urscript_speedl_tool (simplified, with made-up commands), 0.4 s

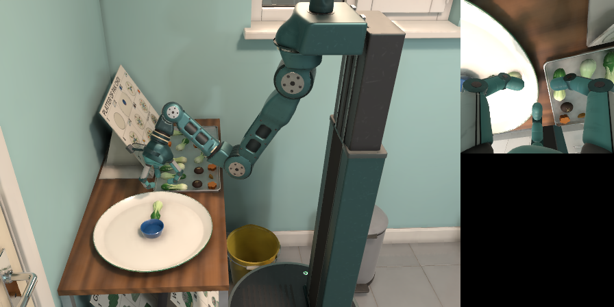R -222 873 1192, -1 100 0, 65 1 76, 48, tips 0 -32 137, 28 16 137, -28 16 136. Base. Camera 935, 0 54 84, 100 -1 0

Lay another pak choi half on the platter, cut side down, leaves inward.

speedl(in_tool([0.105, 0.183, 0.015, 0.01, 0.00, 0.65]), a=5)
rq_move(172)
set_thumb([0.000, 0.000, 0.000])
set_index([0.000, 0.000, 0.000])
set_middle([0.000, 0.000, 0.000])
set_base([0.000, 0.000, 0.000])
